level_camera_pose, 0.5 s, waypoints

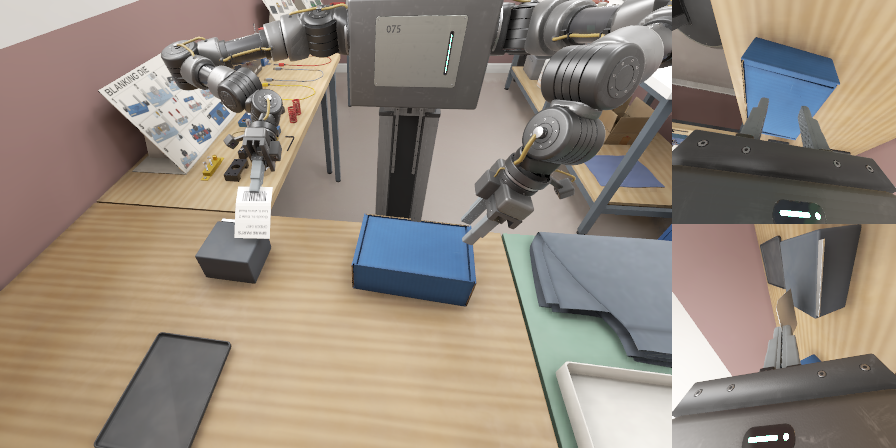R -198 426 562, -6 43 -90, -1 90 43, 0. L 225 435 428, -36 93 10, -22 2 -98, 43. Base. Camera 578, -4 69 72, 100 5 0
R450607390494543410499590543000 L556609357464593510478502402043 B500500500

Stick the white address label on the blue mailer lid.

R474604383532563429472578556000
